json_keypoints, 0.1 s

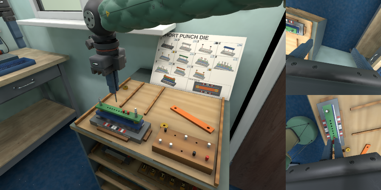R 649 76 183, -1 0 -100, 100 -8 0, 7. L 589 405 324, 0 0 -100, 0 100 0, 110. Base. Camera 309 -170 431, 76 32 -56, 37 -93 -3
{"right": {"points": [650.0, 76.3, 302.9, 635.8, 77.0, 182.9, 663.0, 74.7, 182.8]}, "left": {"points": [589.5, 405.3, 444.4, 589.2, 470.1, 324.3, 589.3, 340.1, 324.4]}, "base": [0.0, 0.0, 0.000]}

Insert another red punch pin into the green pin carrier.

{"right": {"points": [649.8, 99.3, 279.2, 639.4, 100.3, 159.2, 659.5, 98.6, 159.2]}, "left": {"points": [589.6, 405.1, 444.0, 589.4, 470.1, 324.0, 589.4, 340.1, 324.0]}}
